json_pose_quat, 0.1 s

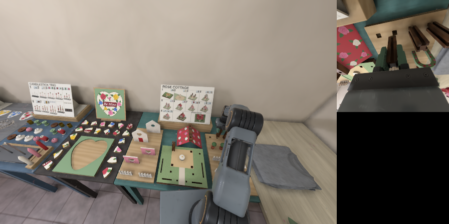R 555 -249 101, 0 0 -100, -15 -99 0, 22. Base. Camera 25 162 766, 75 -3 -66, -4 -100 0
{"arm": {"position": [0.555, -0.249, 0.101], "rotation": [0.001, 0.997, -0.074, -0.001], "gripper": 0.022}, "base": [0.000, 0.000, 0.000]}

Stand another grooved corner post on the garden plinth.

{"arm": {"position": [0.535, -0.208, 0.107], "gripper": 0.014}}
